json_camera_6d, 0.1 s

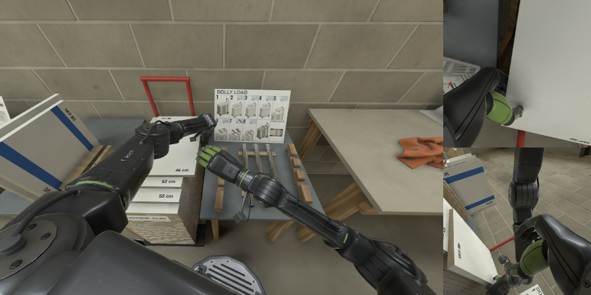R -50 52 523, -50 -16 85, -69 -51 -51, 56, tips 15 11 124, 21 82 125, 4 82 125, -13 83 122, -27 85 109. L -148 -90 879, -64 -27 72, -45 -63 -63, 17, tips 9 -32 123, 22 -62 127, 5 -66 128, -11 -73 124, -28 -56 110. Base. Head 21 46. Camera 631, 0 -69 -72
{"right": {"position": [-0.050, 0.052, 0.523], "rotation": [-0.518, 0.843, -0.144, -0.694, -0.513, -0.506], "gripper": 0.056, "thumb": [0.015, 0.011, 0.124], "index": [0.021, 0.082, 0.125], "middle": [0.004, 0.082, 0.125], "ring": [-0.013, 0.083, 0.122], "little": [-0.027, 0.085, 0.109]}, "left": {"position": [-0.148, -0.090, 0.879], "rotation": [-0.626, 0.725, -0.287, -0.446, -0.635, -0.631], "gripper": 0.017, "thumb": [0.009, -0.032, 0.123], "index": [0.022, -0.062, 0.127], "middle": [0.005, -0.066, 0.128], "ring": [-0.011, -0.073, 0.124], "little": [-0.028, -0.056, 0.110]}, "base": [0.000, 0.000, 0.000], "head": [0.361, 0.799]}

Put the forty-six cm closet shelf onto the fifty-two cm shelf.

{"right": {"position": [-0.050, 0.052, 0.522], "rotation": [-0.518, 0.843, -0.144, -0.694, -0.512, -0.506], "gripper": 0.056, "thumb": [0.015, 0.011, 0.124], "index": [0.021, 0.083, 0.125], "middle": [0.004, 0.082, 0.125], "ring": [-0.013, 0.082, 0.122], "little": [-0.027, 0.084, 0.109]}, "left": {"position": [-0.147, -0.091, 0.879], "rotation": [-0.621, 0.735, -0.270, -0.475, -0.628, -0.617], "gripper": 0.031, "thumb": [0.011, -0.021, 0.124], "index": [0.023, -0.073, 0.126], "middle": [0.005, -0.074, 0.127], "ring": [-0.011, -0.077, 0.123], "little": [-0.029, -0.070, 0.110]}, "base": [0.000, 0.000, 0.000], "head": [0.360, 0.799]}
